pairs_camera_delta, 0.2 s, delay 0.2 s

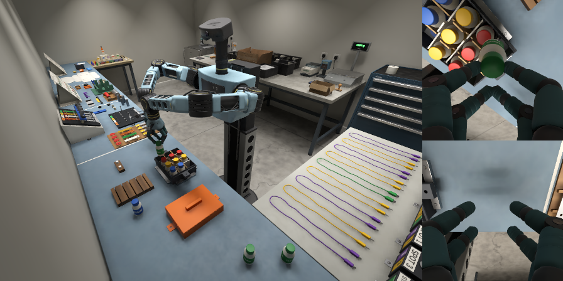R -360 -78 1208, 3 82 57, -62 -43 65, 41, tips 19 -29 131, 19 29 131, -19 28 131, -19 -28 131. L -277 -3 1035, 4 82 57, -99 -3 12, 23, tips 19 19 130, 19 -20 130, -19 -6 131, -19 5 131. Base. Camera 768, -3 -82 -57

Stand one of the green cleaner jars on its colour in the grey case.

R: position x=+1 y=+0 z=-1 grip=-1 thumb thumb_x=+0 thumb_y=-1 thumb_z=+0 index index_x=+0 index_y=+0 index_z=+0 middle middle_x=+0 middle_y=+0 middle_z=+0 ring ring_x=+0 ring_y=+0 ring_z=+0 | L: position x=-13 y=+1 z=+22 rotation rx=+0.4 ry=-0.4 rz=+0.6 grip=-15 thumb thumb_x=+0 thumb_y=-10 thumb_z=-3 index index_x=+0 index_y=+14 index_z=-5 middle middle_x=+0 middle_y=+15 middle_z=-8 ring ring_x=+0 ring_y=-16 ring_z=-8 | base forward=+0 left=+0 turn_left=+0.0
